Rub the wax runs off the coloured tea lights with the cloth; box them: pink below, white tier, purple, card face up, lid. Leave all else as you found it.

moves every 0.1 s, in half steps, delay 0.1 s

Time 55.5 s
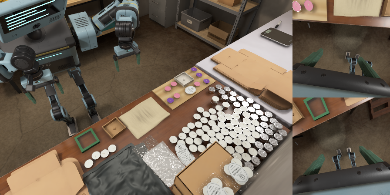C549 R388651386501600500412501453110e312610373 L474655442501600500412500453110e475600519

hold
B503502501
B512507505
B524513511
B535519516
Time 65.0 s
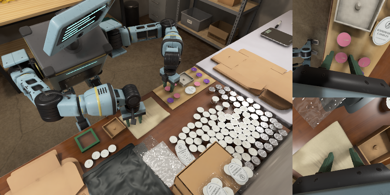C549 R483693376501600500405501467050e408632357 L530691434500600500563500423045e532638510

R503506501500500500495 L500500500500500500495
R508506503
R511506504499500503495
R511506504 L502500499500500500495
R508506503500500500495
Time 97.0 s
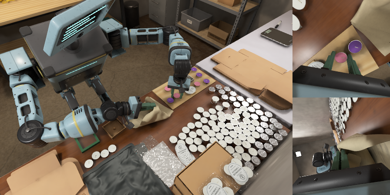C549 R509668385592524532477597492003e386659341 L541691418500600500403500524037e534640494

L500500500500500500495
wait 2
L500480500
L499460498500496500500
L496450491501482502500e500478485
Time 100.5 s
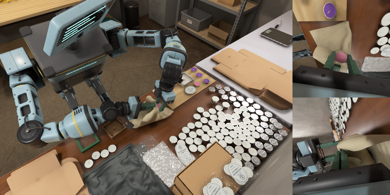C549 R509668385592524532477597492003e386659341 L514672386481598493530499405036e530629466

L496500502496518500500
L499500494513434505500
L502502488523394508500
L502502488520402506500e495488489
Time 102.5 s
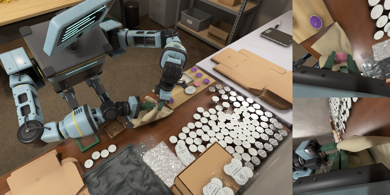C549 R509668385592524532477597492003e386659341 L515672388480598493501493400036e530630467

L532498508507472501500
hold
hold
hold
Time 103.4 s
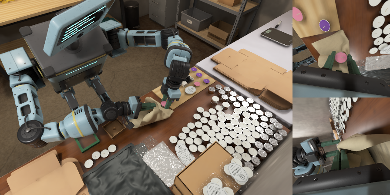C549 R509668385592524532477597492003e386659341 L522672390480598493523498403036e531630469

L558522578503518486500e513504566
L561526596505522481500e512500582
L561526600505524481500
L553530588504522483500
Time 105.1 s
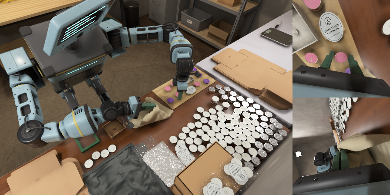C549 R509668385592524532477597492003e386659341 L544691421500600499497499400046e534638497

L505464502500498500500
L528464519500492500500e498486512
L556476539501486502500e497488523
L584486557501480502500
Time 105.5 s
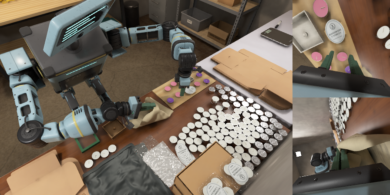C549 R509668385592524532477597492003e386659341 L549684424500600499501499400046e534636498

L597496567500476500500
L591502565502478499500
L578504554502482499500
L555506537499488498500
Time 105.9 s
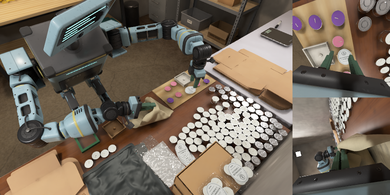C549 R509668385592524532477597492003e386659341 L568683438499600500517500402046e533636505

L537508525
L519506514
hold
hold
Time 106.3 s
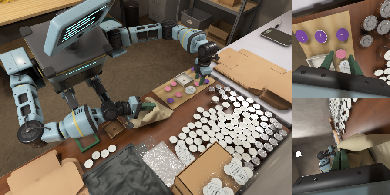C549 R509668385592524532477597492003e386659341 L575685442500600499521499402046e533637506

hold
L500516500500504500500
L499530498500508500500e499500503
L497530499500506500500
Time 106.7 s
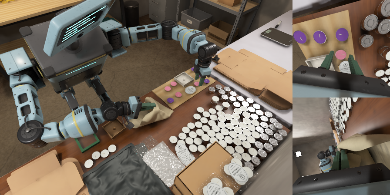C549 R509668385592524532477597492003e386659341 L575687442500600499519500402046e533638506

L497520499500504500500
L501512502
hold
L500500500
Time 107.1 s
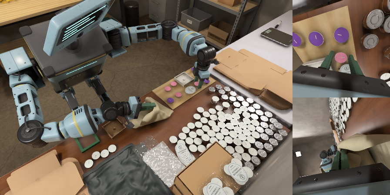C549 R509668385592524532477597492003e386659341 L575691442500600500516500401046e533638506

L500500500500500500495
L500500500
hold
L500500500500500500495
hold
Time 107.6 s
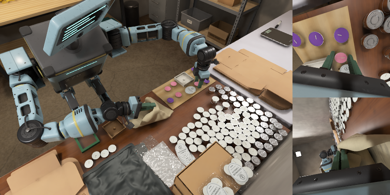C549 R509668385592524532477597492003e386659341 L575691442500600500516500401041e533638506

L500500500500500500495
hold
L500500500500500500495
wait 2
L500480500
L497458497
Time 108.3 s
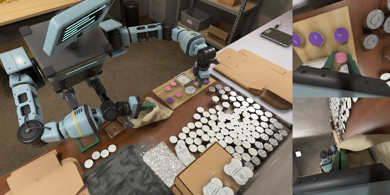C549 R509668385592524532477597492003e386659341 L575690442500600500516500401036e532638506

L484444483499502503500
L468444466500506504500
L446460441498510505500
L428478420495512509500e505486461
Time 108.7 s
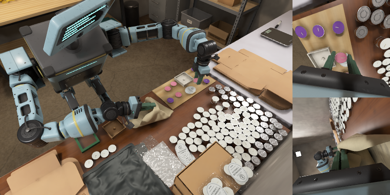C549 R509668385592524532477597492003e386659341 L570679437498600499513499401036e533635504

L418486411496512511500e505484450
L415486408496514511500
L415486408494514511500
L415486410493514509500
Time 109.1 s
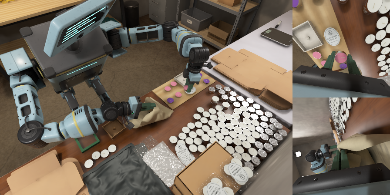C549 R509668385592524532477597492003e386659341 L552675417491599496503497400036e534633493

L415488410495514509500
L415488410496512511500e491488428
L419488419496510511500
L425490432494510507500
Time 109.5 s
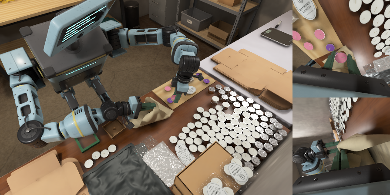C549 R509668385592524532477597492003e386659341 L533672398483598494494493400036e533631478

L440496456
L457498477
L477498492
hold
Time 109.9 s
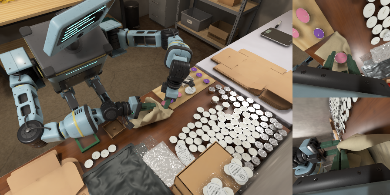C549 R509668385592524532477597492003e386659341 L521672389481598493491491401036e531631469

L500500500
hold
L498500496501498502500
L483502486503484503500
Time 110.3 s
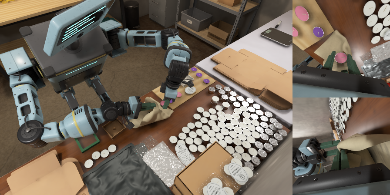C549 R509668385592524532477597492003e386659341 L521672389480598493491491401036e531631469

L468504477507468501500
L468502481509458500500e493486483
L478498490507462501500
L489498496496514500500
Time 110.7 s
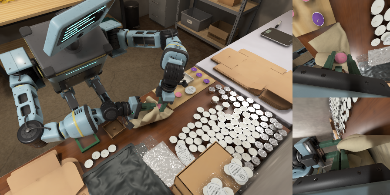C549 R509668385592524532477597492003e386659341 L515672385481598493516496401036e529629465

L494500496484574498500
L497500497479602496500e500508496
L497500497481592495500
L496500500497518499500
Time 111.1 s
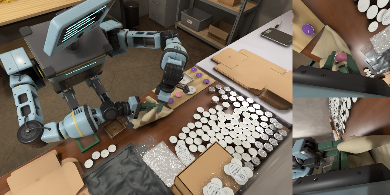C549 R509668385592524532477597492003e386659341 L515672385480598493465486407036e529630464

L496500502513440505500
L496500502520404506500
L498500501518410505500e499486503
L497500499503484501500
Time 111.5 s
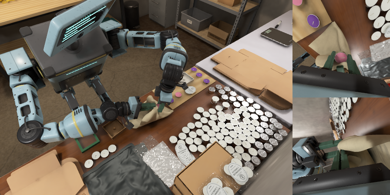C549 R509668385592524531477597492003e386659341 L514672385481598493506494400036e529630464

L499500498486562497500
L499502498481598495500
L497500497482592495500e499506498
L496500500497520499500
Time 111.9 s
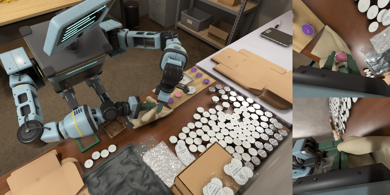C549 R509668385592524532477597492003e386659341 L515672384480598493465486407036e529631464

L496498502513440505500
L497500503518404507500
L498502501518412505500e500488504
L499500498503484501500
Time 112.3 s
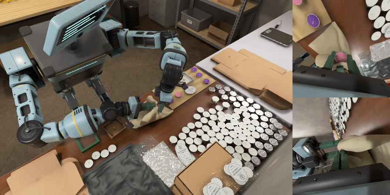C549 R509668385592524532477597492003e385659341 L514673385481598493507494400036e529630464

L499500498486564497500
L497500499481600495500
L497500497482592495500e499506498
L497500499496518500500
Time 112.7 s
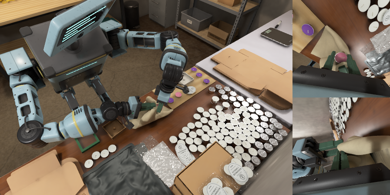C549 R509668385592524532477597492003e386659341 L514673384480598493465486407036e529631464

L496500502513440505500
L497500503520404506500
L498502501518412505500e499486503
L499500498503484501500
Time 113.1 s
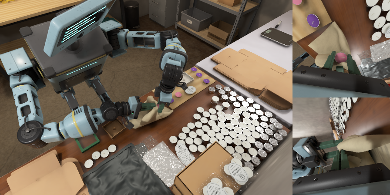C549 R509668385592524531477597492003e386659341 L514673385481598493507494400036e529631464

L499498498486564497500
L497502499481600495500
L497500499482590495500e499508494
L497500499496516500500
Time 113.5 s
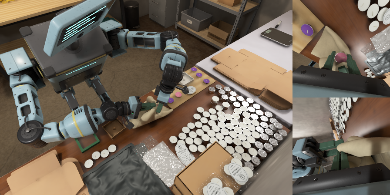C549 R509668385592524532477597492003e386659341 L514673384480598493464486408036e529631464

L498500501513438505500
L499502503520404506500e500488504
L499502503518410505500
L498500501503484501500
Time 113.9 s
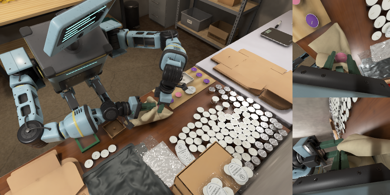C549 R509668385592524532477597492003e386659341 L514673385481598493506494400036e529630464

L499498498488562497500
L498500496481598495500e499506492
L497500497481590495500
L497500499497516499500
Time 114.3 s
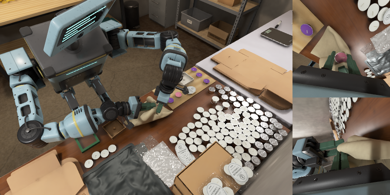C549 R509668385592524532477597492003e386659341 L514673384480598493464486408036e529631464

L499502503513438505500
L499502503520402506500e500486504
L501500502520406506500
L506494504507466501500
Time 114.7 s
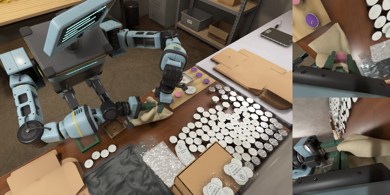C549 R509668385592524532477597492003e386659341 L514674385480598493507494400036e529630464

L516492506493528499500
L533492510490550498500
L543496514492542497500
L531498511495524498500
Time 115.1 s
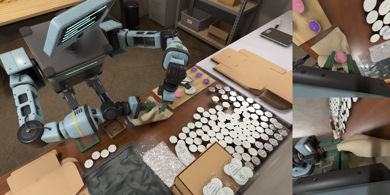C549 R509668385592524532477597492003e386659341 L519672386480598493492491401036e530630465

hold
hold
hold
hold
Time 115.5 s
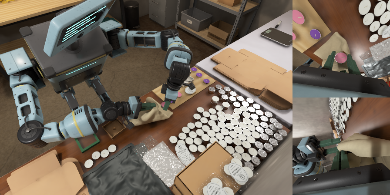C549 R509668385592524532477597492003e386659341 L522672387480598493485490402036e530631467

hold
L479502492504480500500
L461504486510458502500e494490487
L465502489511450504500e495488489
L478498494508460503500
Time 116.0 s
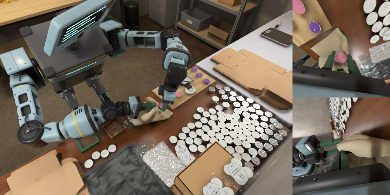C549 R509668385592524532477597492003e386659341 L517672386481598493501493400036e529630465

L489500496496514500500
L494500496485574496500
L495502498480600494500e500510496
L497502497481590495500
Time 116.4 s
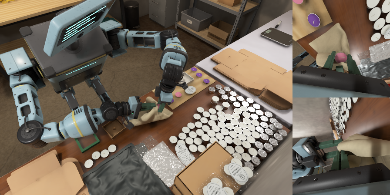C549 R509668385592524531477597492003e386659341 L514672385481598493491491401036e529631464

L497502499496518500500
L496504502513440505500
L496504502520406506500e499488503
L498502501518412507500
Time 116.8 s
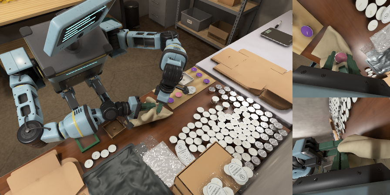C549 R509668385592524531477597492003e385659341 L514673384481598493478489403036e529631464

L497500499503484501500
L497502499488562497500
L497502497481598495500e500508500
L498502496481592495500
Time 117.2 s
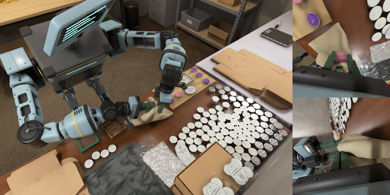C549 R509668385592524531477597492003e386659341 L514673385481598493491491401036e529631464

L504496500493536499500
L514492507505476502500
L532490512510454502500
L545494518508458503500
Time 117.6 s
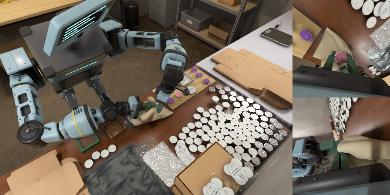C549 R509668385592524532477597492003e386659341 L515673385480598493465486407036e529632464

L532498512505476502500
hold
hold
hold
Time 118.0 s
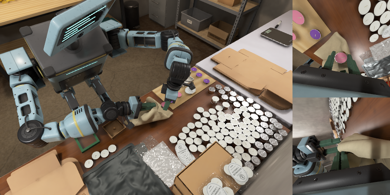C549 R509668385592524532477597492003e386659341 L522672387480598493484490402036e530631466

hold
hold
L490502502495522498500
L480502504490542498500e502498504
L478494494490550498500
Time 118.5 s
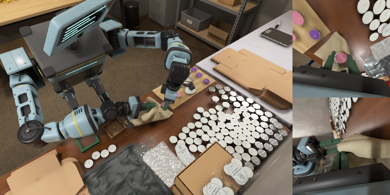C549 R509668385592524532477597492003e386659341 L521672387480598493477489403036e530632467

L479484481490548498500
L481488482495530498500
L483494490497510499500
hold
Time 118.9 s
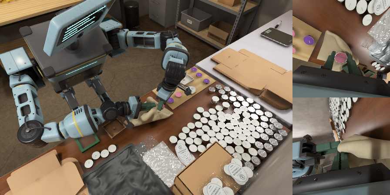C549 R509668385592524532477597492003e386659341 L516670385480598493448484416036e529631464

L491500500
L491502500
hold
L492504501
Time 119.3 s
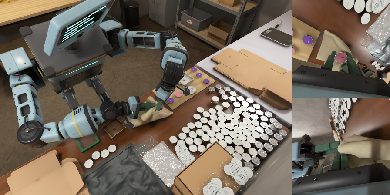C549 R509668385592525532477597492003e385659341 L515670384481598493448484416036e529631464

hold
L493504499
L493504499
hold
